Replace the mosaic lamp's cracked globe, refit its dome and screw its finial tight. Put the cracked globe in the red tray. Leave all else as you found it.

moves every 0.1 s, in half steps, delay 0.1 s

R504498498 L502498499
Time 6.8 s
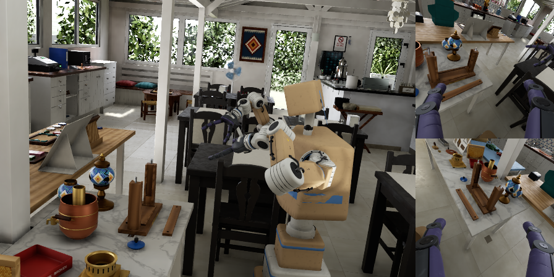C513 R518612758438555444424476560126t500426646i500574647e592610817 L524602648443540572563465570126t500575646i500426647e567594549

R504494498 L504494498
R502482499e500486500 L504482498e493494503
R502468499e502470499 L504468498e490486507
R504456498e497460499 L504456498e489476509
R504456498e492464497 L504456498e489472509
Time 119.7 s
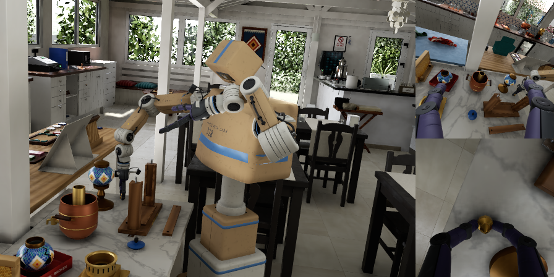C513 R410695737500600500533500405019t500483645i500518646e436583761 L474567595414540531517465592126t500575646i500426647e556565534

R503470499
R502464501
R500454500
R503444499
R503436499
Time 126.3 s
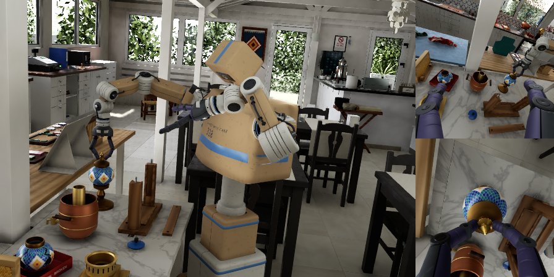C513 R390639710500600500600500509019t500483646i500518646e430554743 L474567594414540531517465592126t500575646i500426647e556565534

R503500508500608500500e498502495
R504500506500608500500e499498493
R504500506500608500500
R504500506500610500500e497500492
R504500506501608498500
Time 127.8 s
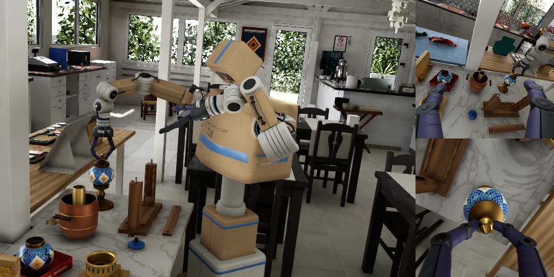C513 R390639711500600499403500474018t500483645i500518646e430554744 L474567594414540531517465592126t500575646i500426647e556565534

R504500502500564500500
R504500502500526500500
hold
hold
Rt500515494i500476490
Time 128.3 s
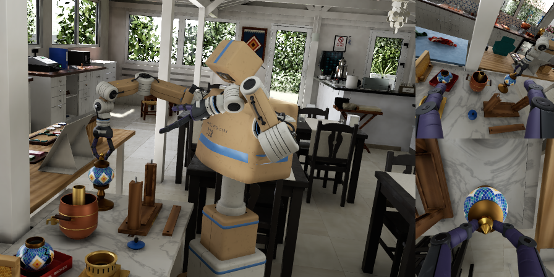C513 R390639711500600500402500522019t500483646i500519646e430555744 L474567594414540531517465592126t500575646i500426647e556565534

Rt500505498i500491497
Rt500499500i500501500
Rt500497500i500503500
Rt500495500i500505500
Rt500492500i500506500
Rt500494500
Rt500497500i500502500
R504496500500492500500
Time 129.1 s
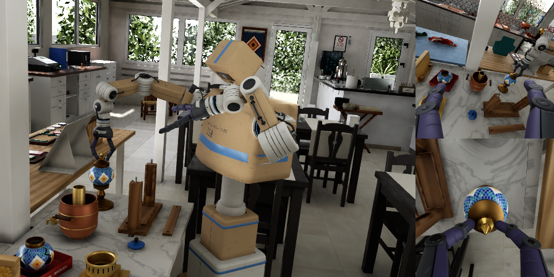C513 R390639711501600500402501522034t500474646i500525646e430556744 L474567595414540531517465592126t500575646i500426647e556565534

R503496499500454500500
R502496501499414502500e502484492
R502496501499392502500
R504496502500386500500
R504496500500388500500
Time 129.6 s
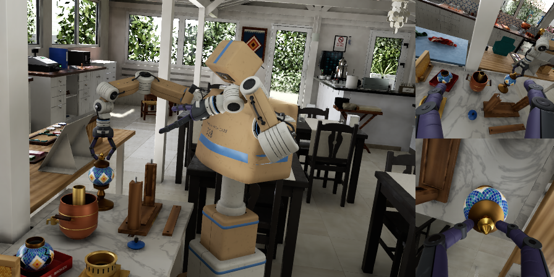C513 R390639711500600500405500470035t500474646i500526646e430553744 L474567594414540531517465592126t500575646i500426647e556565534

R503496499500390500500
R502496501500388500500
R502498501499390502500
R503496499499390502500
R504496502500386500500e499498493
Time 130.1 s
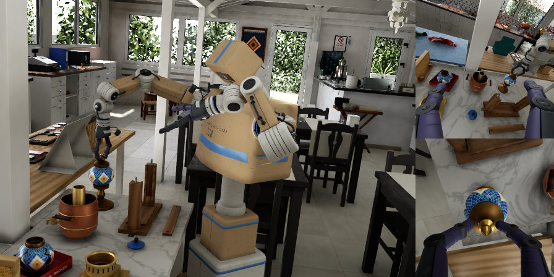C513 R390639711500600500476500403035t500474646i500526646e431550743 L474567594414540531517465592126t500575646i500426647e556565534

R502496501502386501500
R502498501502390501500e498504495
R503496499500388500500
R504496502500388500500e497506496
R502496501500388500500
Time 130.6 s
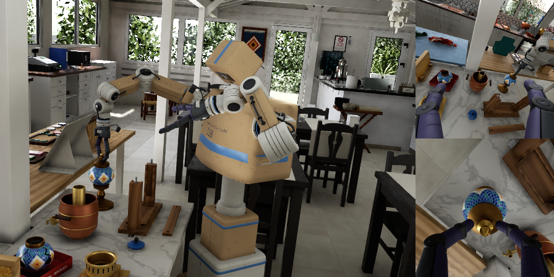C513 R390639711500600500571500430035t500474646i500526646e431550742 L474567594414540531517465592126t500575646i500426647e556565534

R504498502500390500500
R503496499499388502500e498502495
R503496499499388502500
R502498501502386501500e498504495
R504496502502390501500
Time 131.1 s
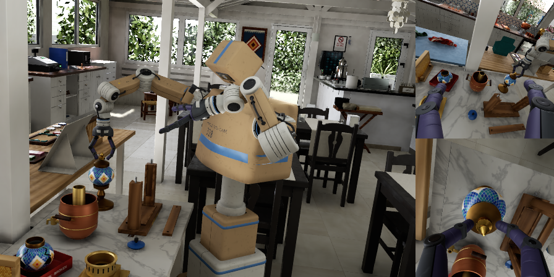C513 R390639711500600500597500525035t500474646i500526646e431550743 L474567594414540531517465592126t500575646i500426647e556565534

R504496502500390500500e497506496
R502496501500388500500
R502498501500386500500e498502495
R503498499500388500500
R504498502500390500500e498502495
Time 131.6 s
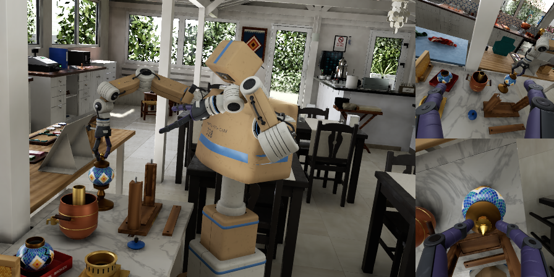C513 R390639711500600500539500592035t500474646i500526646e431550742 L474567595414540531517465592126t500575646i500426647e556565534

R504496502500386500500
R504496502500388500500
R503496499500396500500
R503498499500432500500
hold
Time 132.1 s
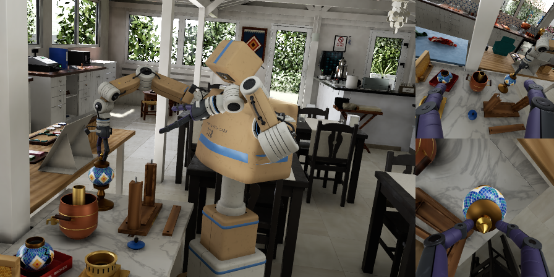C513 R390639711500600500435500576035t500474646i500526646e431548742 L474567595414540531517465592126t500575646i500426647e556565534

hold
hold
Rt500504500i500496500
hold
Rt500504500i500496500
Rt500504500i500496500
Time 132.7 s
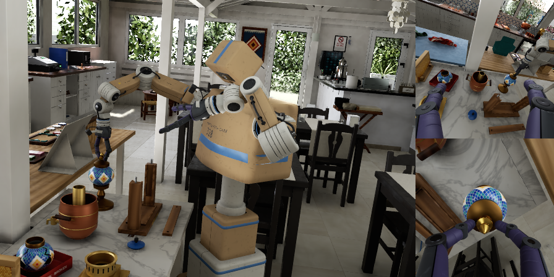C513 R390639711500600500427500569030t500477646i500523646e431548741 L474567594414540531517465592126t500575646i500426647e556565534

Rt500504500i500496500
Rt500504500i500496500
Rt500499500i500496500
Rt500503499i500495499
Rt500512496i500484494
Rt500520492i500474488
R503496499500524500500t500522490i500471485
R503496499500568500500t500522490i500470485
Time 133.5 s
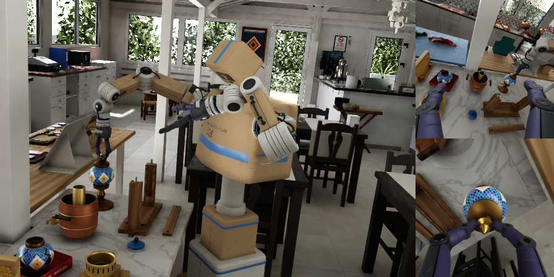C513 R390639711500600500427500569020t500481646i500517646e431548741 L474567594414540531517465592126t500575646i500426647e556565534

R502496501499600502500
R502496501499610502500
R502496501500610500500
R503496499500612500500
R502496501500614500500
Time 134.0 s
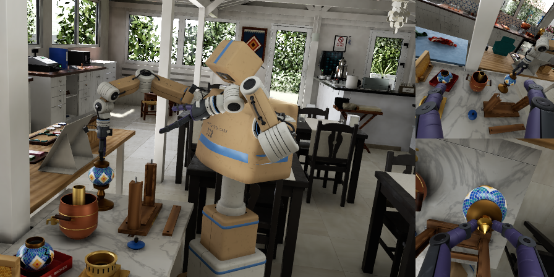C513 R390639711500600500501500600019t500482646i500517646e431551743 L474567594414540531517465592126t500575646i500426647e556565534

R502496501500612500500
R501496503500610500500e496504489
R501496503500612500500
R502496501500612500500e498498490
R501496503500614500500
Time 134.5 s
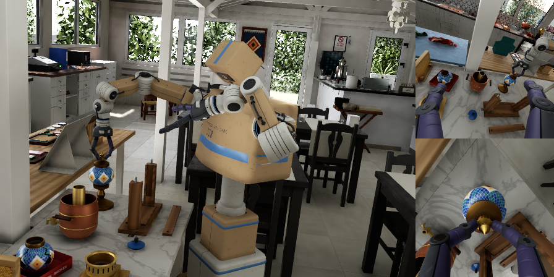C513 R390639710500600500586500551019t500482646i500517646e430554743 L474567594414540531517465592126t500575646i500426647e556565534

R501496503500610500500e498496490
R501496503500610500500
R503496504500610500500e498502495
R503496504500614500500e498502495
R503496504500612500500
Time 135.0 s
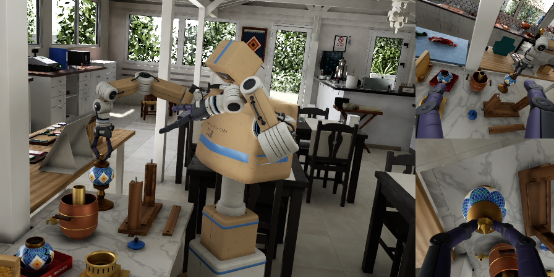C513 R390639710500600500588500453019t500482645i500517646e430554743 L474567594414540531517465592126t500575646i500426647e556565534

R503496504500610500500e497502492
R503496504500610500500
R505496504500612500500e500496496
R505496504500612500500
R505496504500614500500e499496493
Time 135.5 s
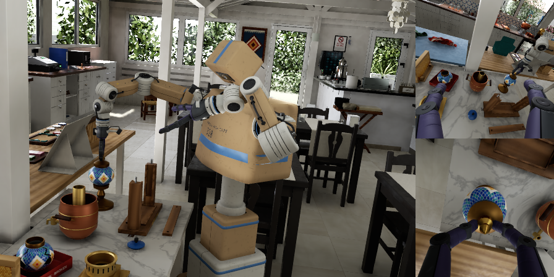C513 R389639710500600500516500401019t500482645i500518646e430555744 L474567594414540531517465592126t500575646i500426647e556565534

R505496504500614500500
R505496503500610500500e499496493
R505496503500610500500
R505496503500610500500e499498493
R505496503498612499500
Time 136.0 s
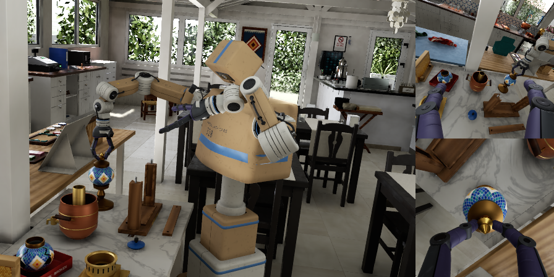C513 R390639711499600500417500444019t500482645i500518646e430554744 L474567594414540531517465592126t500575646i500426647e556565534

R504496500500612500500e498504495
R504496500500588500500
R504496502500544500500
hold
hold
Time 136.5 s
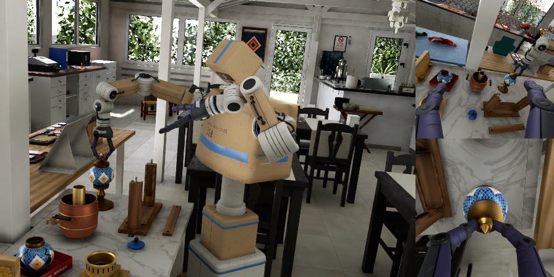C513 R390639711500600500402500522019t500482645i500518646e430555744 L474567595414540531517465592126t500575646i500426647e556565534

Rt500516494i500476490
Rt500505498i500491497
Rt500499500i500501500
Rt500497500i500503500
Rt500496500i500505500
Rt500494500i500507500
Ri500505500
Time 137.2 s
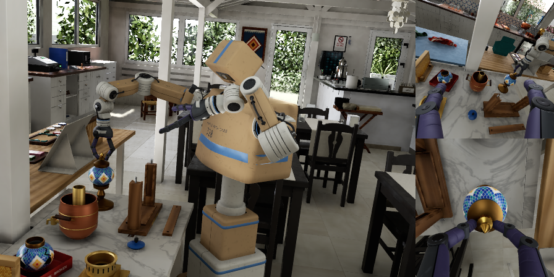C513 R390639711500600500402500522027t500478646i500522646e430555744 L474567594414540531517465592126t500575646i500426647e556565534

hold
R503498499500492500500
R503498499500454500500
R503496499500412500500
R504496500500392500500e502480490
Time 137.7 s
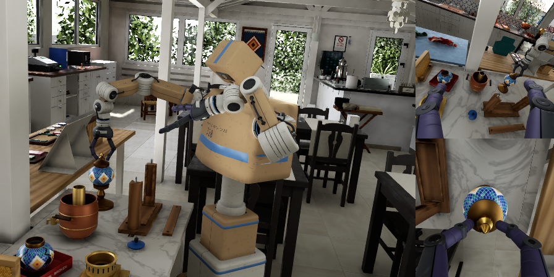C513 R390639711500600500400500499035t500474646i500526647e430555744 L474567594414540531517465592126t500575646i500426647e556565534

R504496500500388500500
R503496499500388500500
R502496501500388500500
R502498501500386500500
R502496501500390500500
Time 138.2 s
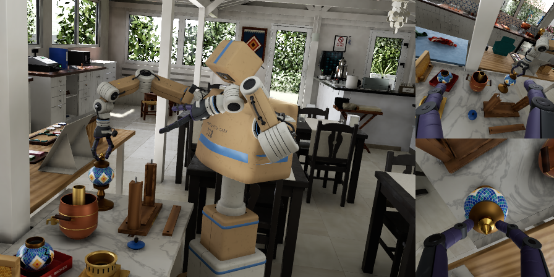C513 R390639711500600500450500414035t500474646i500526647e431551743 L474567594414540531517465592126t500575646i500426647e556565534

R503496499500390500500
R503496499500386500500e498504495
R504496500500388500500
R504498502500386500500e498502495
R502498501500388500500e498504495
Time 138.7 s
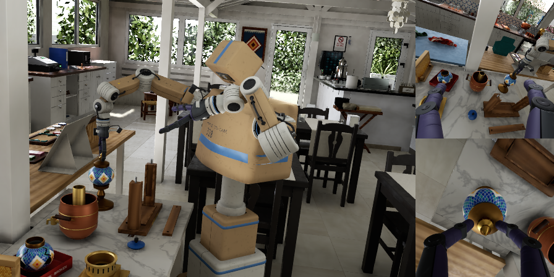C513 R390639711500600500548500412035t500474646i500526647e431550742 L474567594414540531517465592126t500575646i500426647e556565534

R502498501500388500500
R502498501500388500500e498504495
R502496501499390502500
R504496502499388502500e497504496
R503496499500386500500
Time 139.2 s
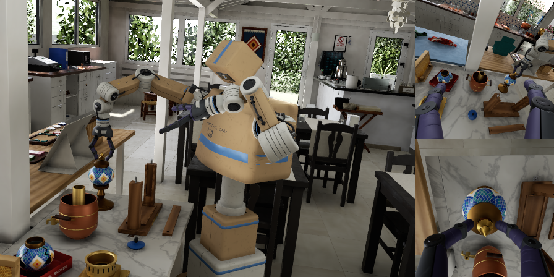C513 R390639711500600500600500496035t500474646i500526647e431550742 L474567594414540531517465592126t500575646i500426647e556565534

R502498501500388500500e497504492
R502496501500386500500
R504496502500388500500e498502495
R503496499499388502500
R504498500499390502500e497504496
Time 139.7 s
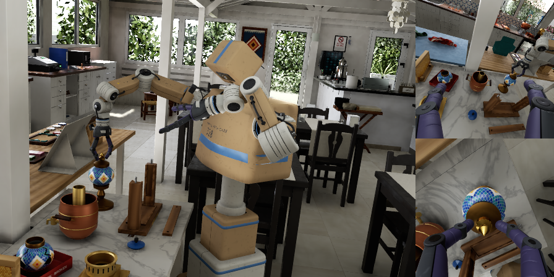C513 R390639711501600500554500584035t500474646i500526647e431550742 L474567594414540531517465592126t500575646i500426647e556565534

R504496500500388500500
R504498502500388500500e497504492
R502496501500388500500
R502498501500390500500
R502496501498394499500
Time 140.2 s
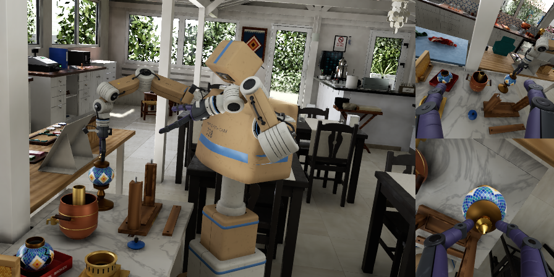C513 R390639711500600501456500590035t500474646i500526647e431550742 L474567594414540531517465592126t500575646i500426647e556565534

R503496499498432499500
R504496502500474500500
R504498502
hold
Rt500505500i500495500
hold
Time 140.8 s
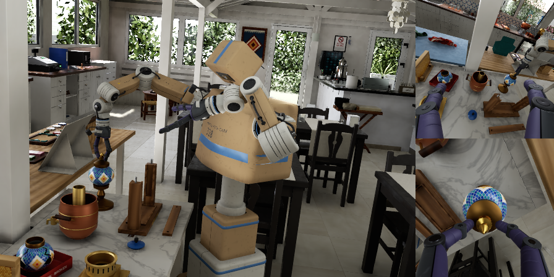C513 R390639711501600500424500565035t500474646i500526647e431548741 L474567594414540531517465592126t500575646i500426647e556565534

Rt500505500i500495500
Rt500505500i500495500
Rt500500501i500495500
Rt500499500i500495500
Rt500502499i500499499
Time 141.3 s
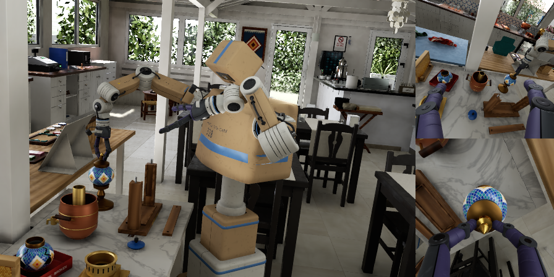C513 R390639711501600500424500565023t500479647i500519647e431548741 L474567594414540531517465592126t500575646i500426647e556565534

Rt500511496i500489495
Rt500519493i500478490
Rt500524490i500470485
R502496501499508502500t500522490
R502496501499546502500
R502496501500588500500
R502496501500606500500
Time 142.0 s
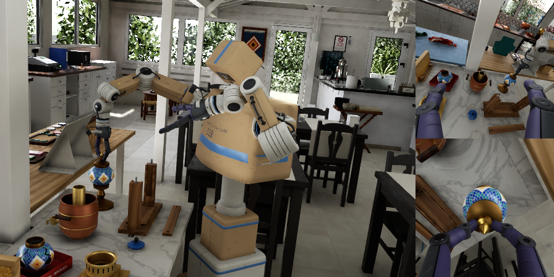C513 R390639711500600500434500575019t500481646i500517646e431549742 L474567594414540531517465592126t500575646i500426647e556565534

R503496499500614500500
R502496501500612500500
R502496501500612500500
R502496501500612500500
R502496501500612500500e497508496
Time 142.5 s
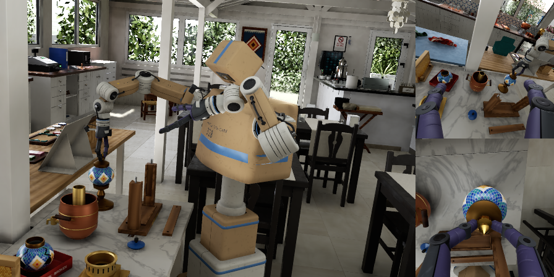C513 R390639711501600499528500596019t500481646i500517646e430553743 L474567594414540531517465592126t500575646i500426647e556565534

R502496501500616500500e499496493
R502496501502612501500
R502496501500614500500e497502492
R502496501500612500500
R501496503500612500500e499498493
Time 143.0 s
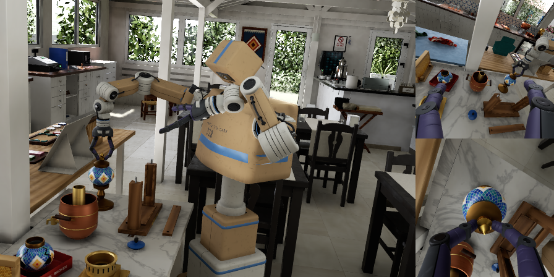C513 R390639710500600499597500524019t500482645i500517646e430554744 L474567594414540531517465592126t500575646i500426647e556565534

R501496503500612500500
R503496504500610500500e499496493
R503496504500612500500
R503496504500612500500e498496490
R503496504500614500500
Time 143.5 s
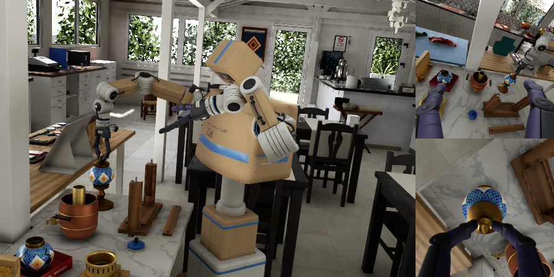C513 R390639710499600500571500430019t500482645i500517646e430554744 L474567594414540531517465592126t500575646i500426647e556565534

R503496504500612500500e496502489
R503496504500614500500e498498490
R504496502500614500500
R504496502500612500500e498500490
R504496502500612500500
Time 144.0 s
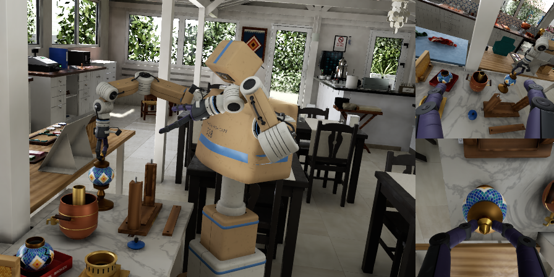C513 R390639710499600500475500403019t500482645i500517646e430554743 L474567594414540531517465592126t500575646i500426647e556565534

R504496502500612500500e498498490
R504496502500614500500
R504496502500612500500e499498493
R504496502498614499500
R504496502500604500500
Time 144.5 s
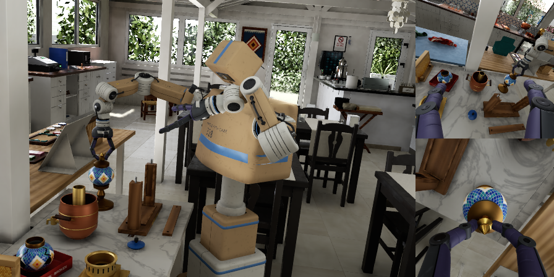C513 R390639711500600501404500472019t500482645i500517646e430554743 L474567595414540531517465592126t500575646i500426647e556565534

R504496502500566500500
R502496501500526500500
hold
hold
Rt500516494i500477490
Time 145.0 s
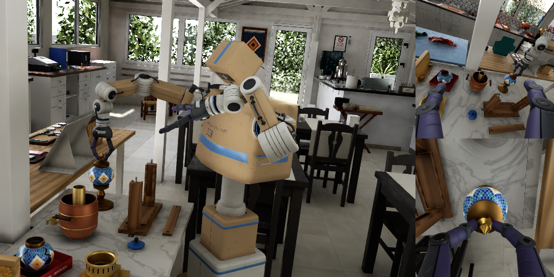C513 R390639711501600500402501522019t500482645i500517646e430556743 L474567594414540531517465592126t500575646i500426647e556565534

Rt500506498i500492497
Rt500499500i500501500
Rt500497500i500503500
Rt500496500i500505500
R504498500t500494500i500507500
hold
Rt500498500
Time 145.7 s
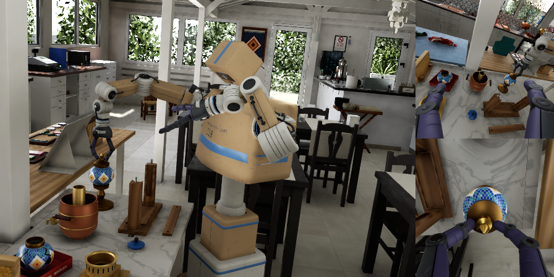C513 R390639711501600500402501521029t500476646i500522646e430556743 L474567594414540531517465592126t500575646i500426647e556565534

R504496502500494500500e499494493
R504496502500454500500e500488491
R503496499499412502500
R503498499499394502500
R504498502500388500500
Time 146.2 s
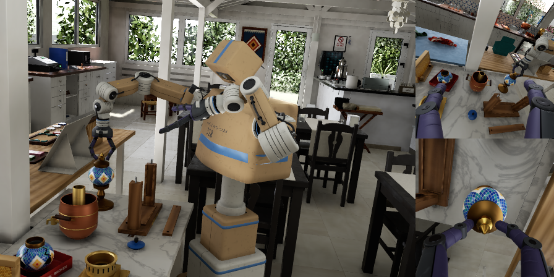C513 R390639711500600500402500479035t500474646i500525646e430554743 L474567594414540531517465592126t500575646i500426647e556565534

R503496499500390500500e501484487
R503496499500388500500
R504496500500388500500
R504496502500388500500
R502496501500386500500e498502495
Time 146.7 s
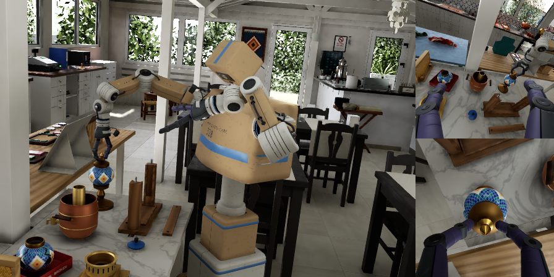C513 R390639711500600500466500406035t500474646i500525646e431551742 L474567594414540531517465592126t500575646i500426647e556565534

R502498501500388500500
R502498501500388500500
R503496499499388502500e498502495
R504498500499388502500
R504498502500388500500e498502495
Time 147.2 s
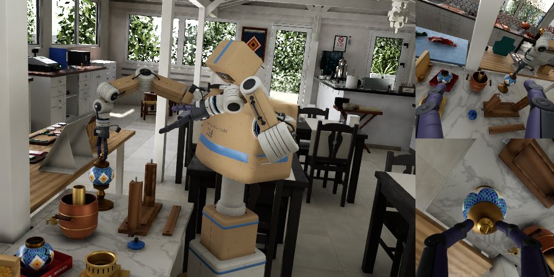C513 R390639711500600500556500417035t500474646i500525646e431550742 L474567594414540531517465592126t500575646i500426647e556565534

R504496502502388501500e496506494
R503498499502388501500
R503498499500388500500e498504495
R503496499499388502500
R504496502499386502500e499502497
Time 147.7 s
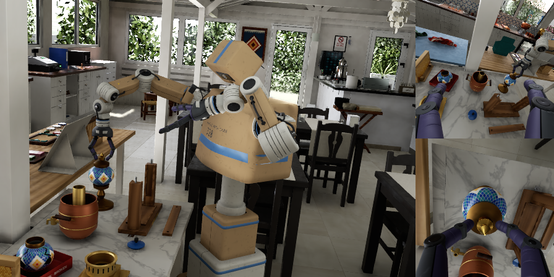C513 R390639710500600500599500515035t500474646i500525646e431550742 L474567594414540531517465592126t500575646i500426647e556565534

R502496501500390500500
R504498502500388500500e497502492
R502496501502386501500
R504498502502390501500e497506496
R503496499500388500500
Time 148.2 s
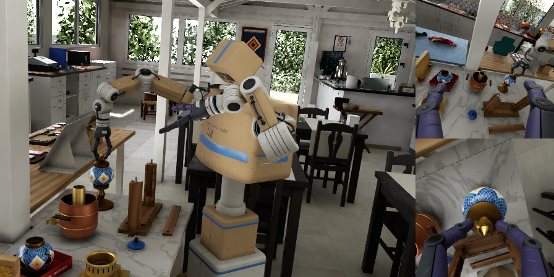C513 R390639711500600500538500592035t500474646i500525646e431550742 L474567595414540531517465592126t500575646i500426647e556565534

R504498502500388500500e499504497
R502496501499388502500
R504498502500390500500
R503496499500396500500
R503496499500434500500
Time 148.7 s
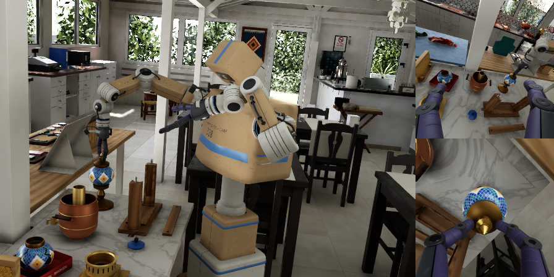C513 R390639711500600500441500581035t500474646i500525646e431549742 L474567595414540531517465592126t500575646i500426647e556565534

hold
hold
hold
Rt500505500i500496500
hold
Rt500505500
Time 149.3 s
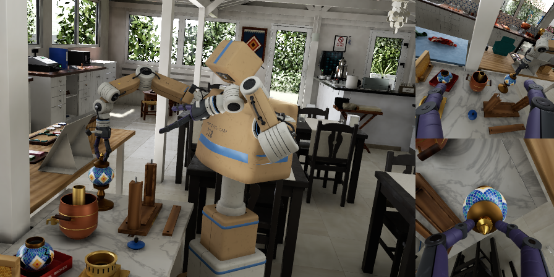C513 R390639711500600500426500568031t500476646i500524646e431548741 L474567594414540531517465592126t500575646i500426647e556565534

Rt500505500i500496500
Rt500505500i500496500
Rt500500499
Rt500499500i500496501
Rt500509497i500490497
Rt500518493i500479491
Rt500524490i500471485
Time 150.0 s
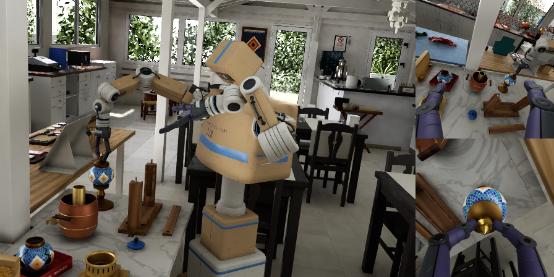C513 R390639711500600500426500568021t500481646i500518647e431548741 L474567594414540531517465592126t500575646i500426647e556565534

R502496501500522500500
R502496501500566500500
R502496501500598500500i500471485
R502496501500608500500
R502496501500608500500
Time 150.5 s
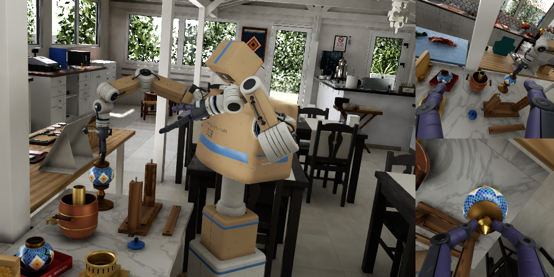C513 R390639710500600500469500595019t500482646i500518646e431550742 L474567594414540531517465592126t500575646i500426647e556565534

R502496501502610501500
R502496501502610501500
R502496501500610500500
R501496503499610502500e497506496
R503498504500610500500
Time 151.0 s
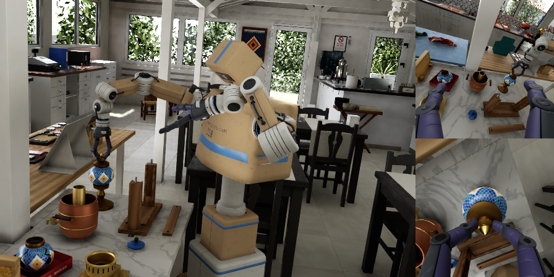C513 R390639710500600500564500577019t500482646i500518646e430554743 L474567594414540531517465592126t500575646i500426647e556565534

R504496502500608500500e499496493
R502496501500610500500
R501496503500612500500e499496493
R503496504500608500500
R504496502500608500500e499498493
